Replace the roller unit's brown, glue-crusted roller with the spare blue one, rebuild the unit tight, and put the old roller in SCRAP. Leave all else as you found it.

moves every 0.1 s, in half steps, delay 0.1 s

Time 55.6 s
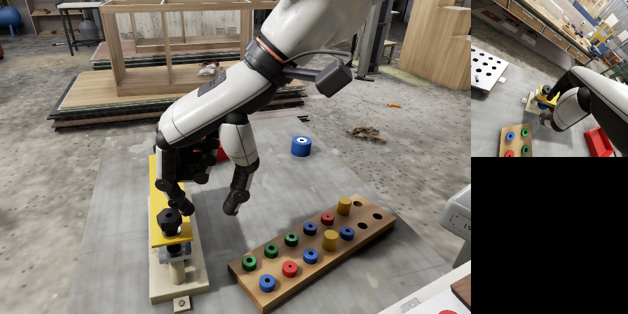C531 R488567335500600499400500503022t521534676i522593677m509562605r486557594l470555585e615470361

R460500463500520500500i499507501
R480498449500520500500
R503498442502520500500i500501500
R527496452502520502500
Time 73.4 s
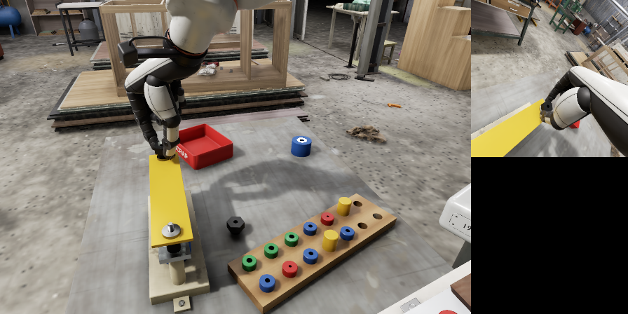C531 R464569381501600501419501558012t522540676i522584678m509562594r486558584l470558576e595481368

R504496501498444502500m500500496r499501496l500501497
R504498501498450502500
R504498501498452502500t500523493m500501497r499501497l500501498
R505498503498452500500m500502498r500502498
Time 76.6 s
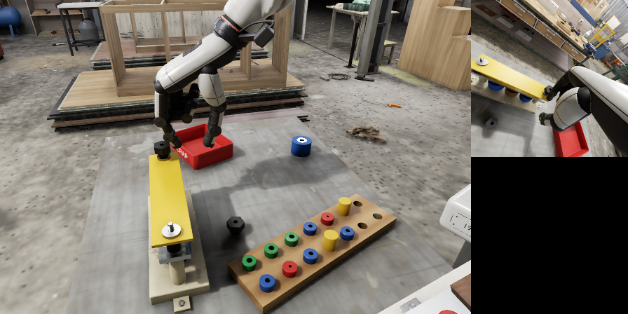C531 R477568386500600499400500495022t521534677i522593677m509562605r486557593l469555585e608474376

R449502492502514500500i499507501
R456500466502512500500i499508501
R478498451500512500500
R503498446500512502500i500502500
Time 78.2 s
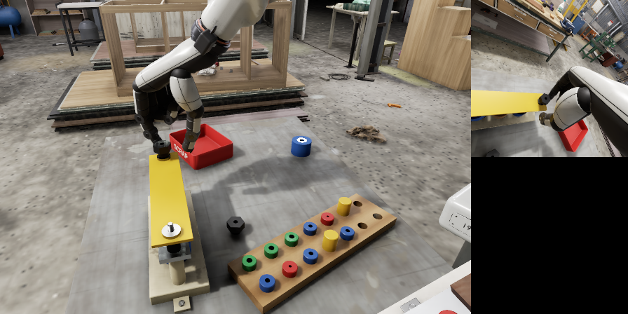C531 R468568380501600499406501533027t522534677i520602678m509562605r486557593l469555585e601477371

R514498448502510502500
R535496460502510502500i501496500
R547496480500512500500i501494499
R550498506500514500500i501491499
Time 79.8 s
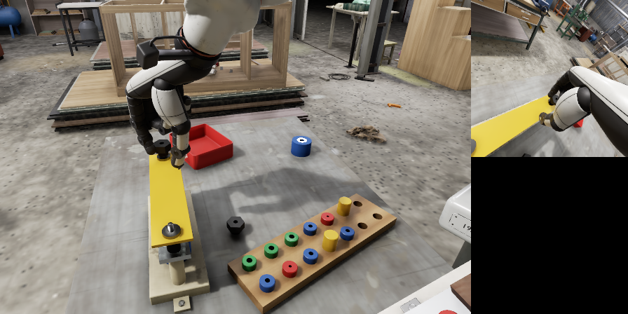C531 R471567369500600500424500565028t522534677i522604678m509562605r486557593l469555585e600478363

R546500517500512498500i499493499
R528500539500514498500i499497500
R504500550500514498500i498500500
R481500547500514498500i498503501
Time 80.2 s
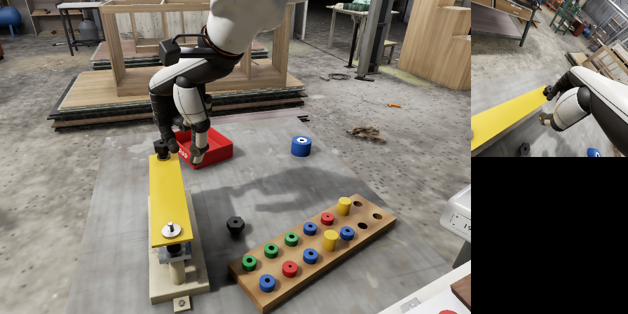C531 R477567375499600500430500571022t522534677i522592677m509562605r486557593l469555585e604476365

R459502539500514498500i498507501
R438502527500512500500i499509502
R441502512500508500500i499508501
R470502504
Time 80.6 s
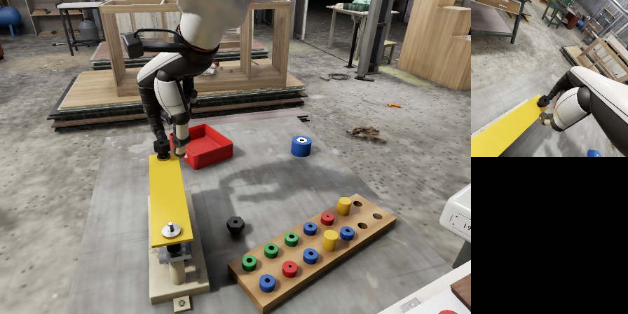C531 R466567381500600499437501578025t522534677i521599678m509562605r486557593l469555585e593483366

R495498503i500501500
Ri501498500
hold
R499498486
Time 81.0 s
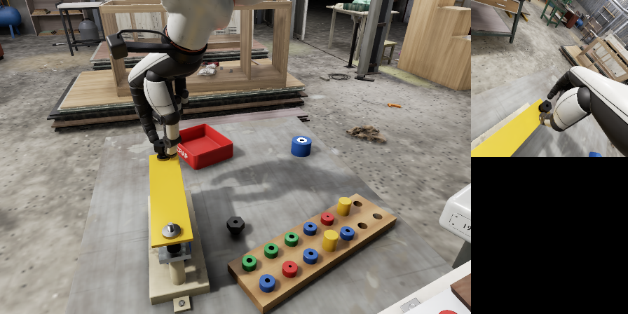C531 R465567381500600500437500578026t522534677i522600678m509562605r486557593l469555585e592484366

R499496455
R508494437
R523496442
R540498463
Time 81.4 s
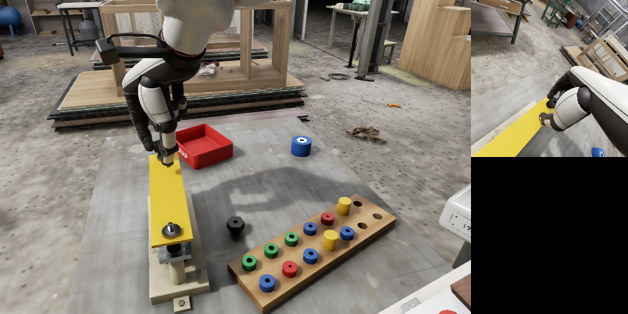C531 R466567370500600500437500578027t522534677i522602679m509562605r486557593l469555585e593483362

R553498487i499496499
R552498514
R538498539i498500499
R526500548
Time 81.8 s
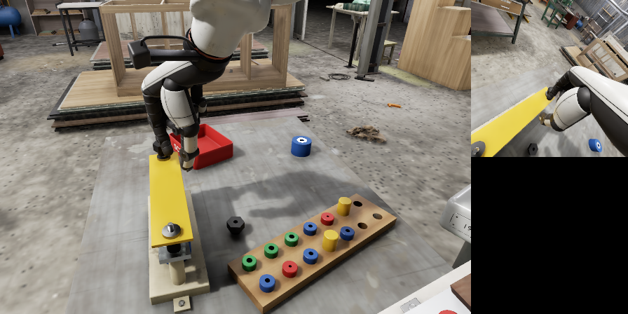C531 R476567372499600500437499577023t522534677i522595677m509562605r486557593l469555585e601477363

R523500544i499504500
R508500541
R474498544i500502501
R444498536
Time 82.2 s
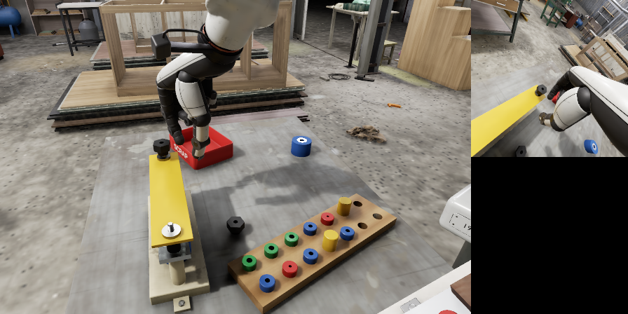C531 R476567381500600500437500578025t522534677i521599678m509562605r486557593l469555585e601477366

R436500509
R451500489i500499500
R478498490
hold
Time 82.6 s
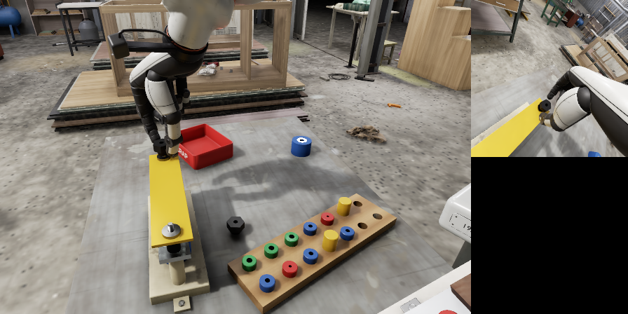C531 R465567381501600500437501578025t522534677i521600678m509562605r486557593l469555585e592484366

hold
hold
R502500498500512502500t500501500i500498500
R502500498500522502500t500505499i500494499m500500498r500500499l501501498
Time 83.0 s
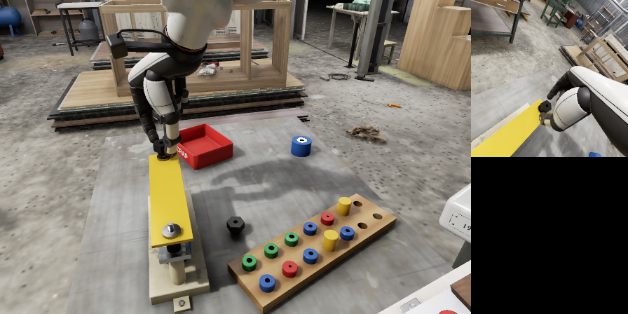C531 R465567382500600500440500580025t522534677i522599678m509562605r486557593l469555585e591484365

R502500500500516500500t500505500i500494500m500500501r500500501l501500500
Ri500495500m500500501
Rt500502500i500496500r500500501
Rt500498500i500495500
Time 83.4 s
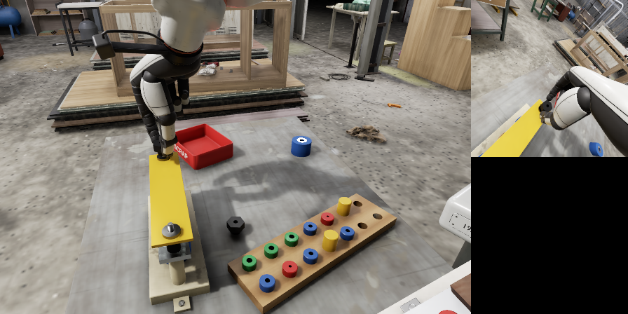C531 R465567381500600500446500584018t522538676i522593678m509561605r486557594l470555585e590485365

Ri500495500
Ri500495500
Ri500494500
Ri500495500
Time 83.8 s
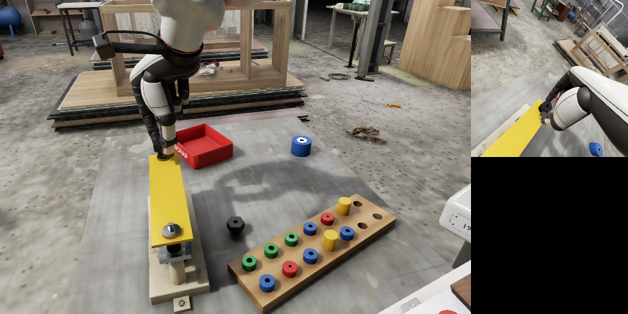C531 R465567381500600500446500584017t521536676i522587678m509561605r486557594l470555585e590485365

Ri501494500
Rt500503500i500497499
Rt500508499i501493498m500500497r500500497l500501498
Rt501512498i502489496m500499495r500500496l501500496
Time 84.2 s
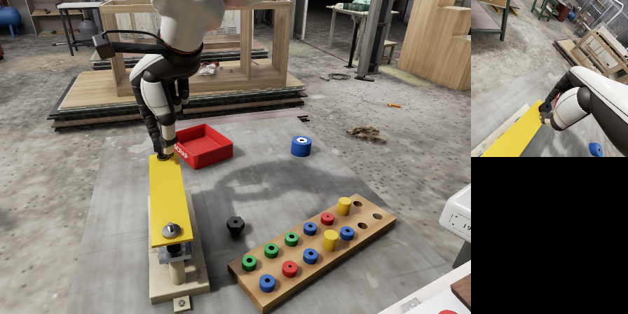C531 R465567382500600500446500584014t521537677i522584678m509562605r486557593l470555584e590485365

Rt501512497i502488496r500500496l501500496
R504498499500494500500t501513497i502486495m500500495r500500496l501501496
R502498498500464500500i502486496m500500495r500500496l501501496
R502498498500432500500i502487496r499500496
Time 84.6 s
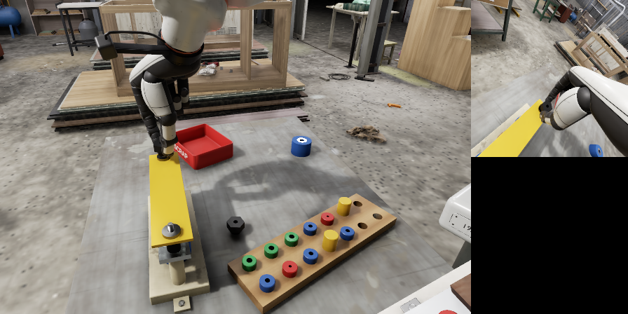C531 R465567381500600500436500577013t521539676i522584678m509561599r486557588l471556579e592484366

R504498499500428500500m500500496r499501496l500501497
R504498497498438502500m500500496r500501496l500500497
R502498498498442502500i502486496m500500496r500501496l500501497
R504498499498446502500m500500496r500501496l500501497
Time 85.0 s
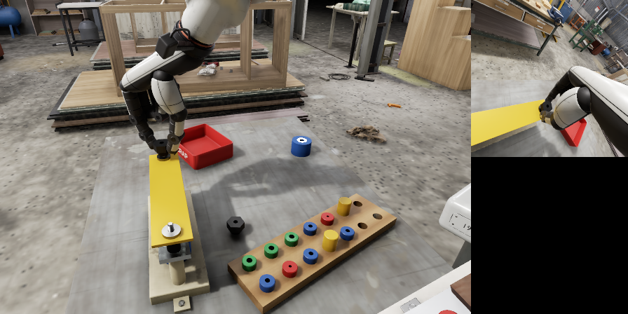C531 R464567381501600501407500536012t521539676i522584678m509561594r486558583l470557575e598479370

R504498499498450500500
R504500499498452500500m500501497r499502498l500501498
R502500502496452501500
R502500502496452501500m500502498r499502499l500501499
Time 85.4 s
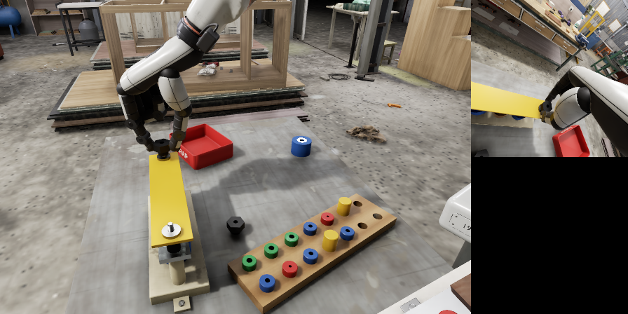C531 R464567381501600501400501499013t521539676i522585679m509562590r486559580l469559573e598479375

R502500502498450500500
R504498499498450500500
R502498500498446500500
R502498502498440500500
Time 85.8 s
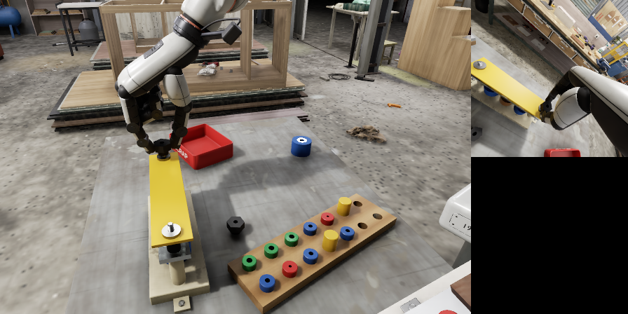C531 R464567380500600502408501461014t522539676i522584679m509564589r485560580l469559572e593483379

R502500502498436498500
R502500502498436498500
R502498502498436498500
R505498503498440498500
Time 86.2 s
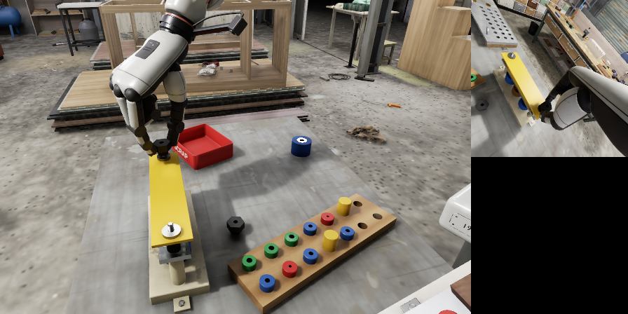C531 R464567380499600501437501422014t522539676i522584679m509564589r485560580l469559572e582495385

R505496503498456498500
R503488504498480498500
R503478504
R503468504
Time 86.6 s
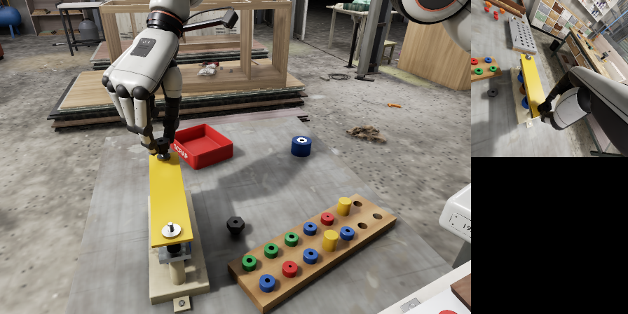C531 R464565380500600500454500411014t522539676i522584679m509564589r485560580l469559572e576504387

R502472502
R504486499
hold
hold
hold
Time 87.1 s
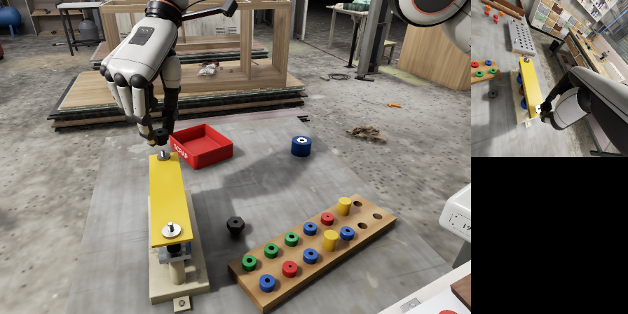C531 R465562380500600500454500411014t522539676i522584679m509564589r485560580l469559572e576504387

hold
R504496499
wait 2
R504496499
R503488504500502500500
R500482508500506500500
R494492520500518500500
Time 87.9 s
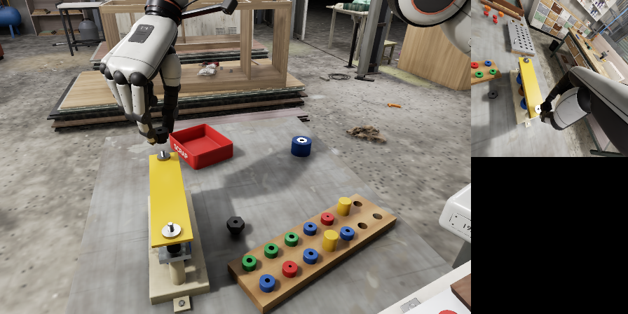C531 R464560381500600500452500412014t522539676i522584679m509564589r485560580l469559572e576504388

R491506528500528500500
R491510528500526502500
R494510522500520502500
R494514522500520502500
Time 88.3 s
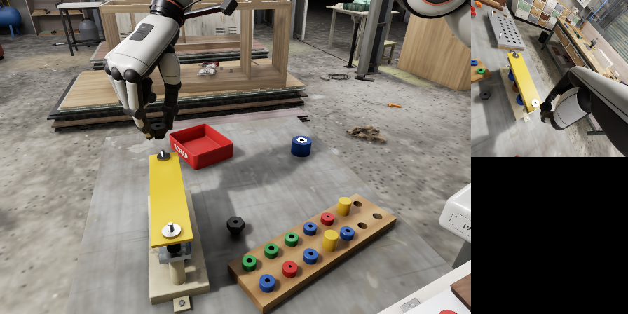C531 R462563387501600499437500423014t522539676i522584679m509564589r485560580l469559572e578501389

R491518528502524502500
R486532540502534502500
R482548551500542502500
R480562555500546502500
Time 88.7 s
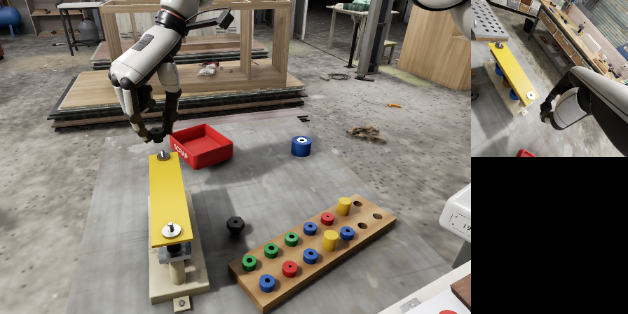C531 R458570395501600500420501440014t522539676i522584679m509564589r485560580l469559572e580499390

R480572555500548502500
R480574553503548504500
R480572555503548504500
R483564546503544504500
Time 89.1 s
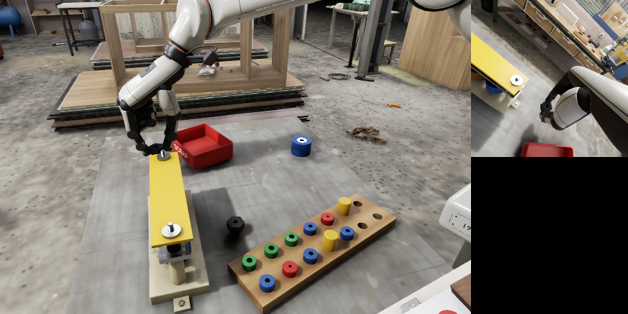C531 R453587407501600499404501473014t522539676i522584679m509564589r485560580l469559572e580500391

R487558537503538504500t499512497r500501499
R492546522502522502500
R498532511
R501520504
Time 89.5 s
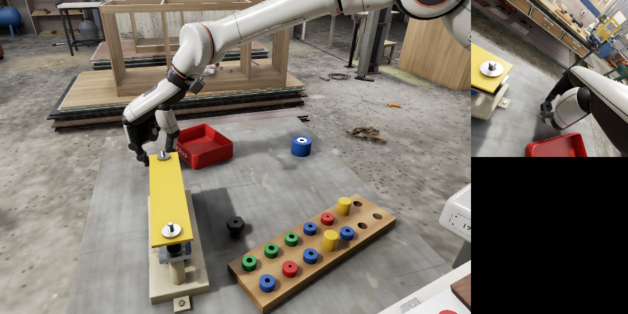C531 R451598413501600499400501491014t520539676i522584679m509564589r486561579l469559572e578503392

R502512502
R502504500502500502500
Rt502512498
hold
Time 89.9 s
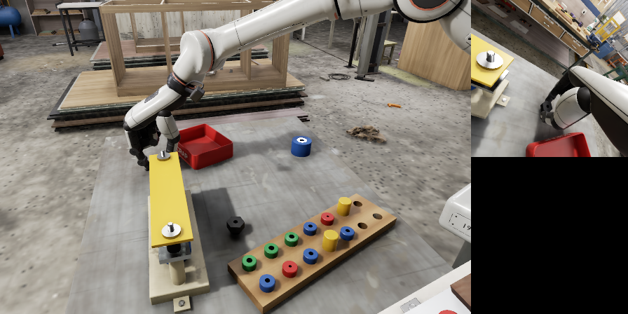C531 R451600413500600500400500491014t520539676i522584679m509564589r486561579l469559572e578503392

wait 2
R502500500
Rt501510498i501490497
Rt500503499i500497499
Rt500499500i500501500
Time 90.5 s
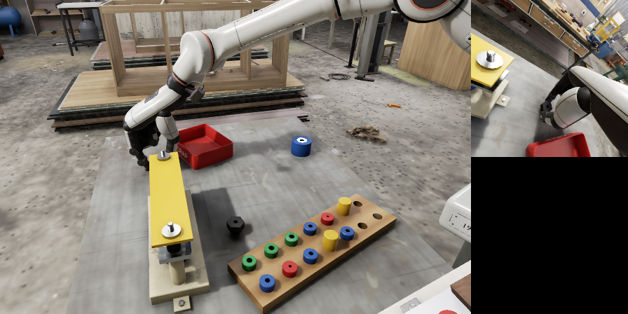C531 R451600413500600500400500491014t521538677i522584679m509564589r486561579l469559572e577503392

Rt500499500i500501500
Rt500498500i500502500
Rt500498500i500502500
Rt500495500i499507500m500499502r500499502l500499502
Rt501492500i499513500m500500503
